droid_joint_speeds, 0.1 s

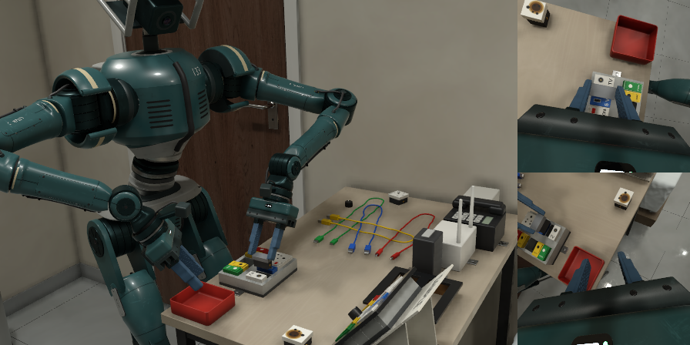R joints 89 72 -119 125 -116 32 13, 403 -205 127, 37 44 -82, 76 -65 -1, 50. L joints 71 37 -102 114 -116 43 3, 375 6 90, 10 -53 -84, -98 -18 -1, 43. Torso joints 418. Base. Camera 1262 -824 691, -69 65 -32, 70 71 -6

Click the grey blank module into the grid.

[0.00, 0.00, 0.00, 0.00, 0.00, 0.00, 0.00, 0.55, -0.04, 0.02, -0.01, -0.01, -0.03, -0.03, -0.02, 0.69, 0.000, 0.000, 0.000, 0.00]
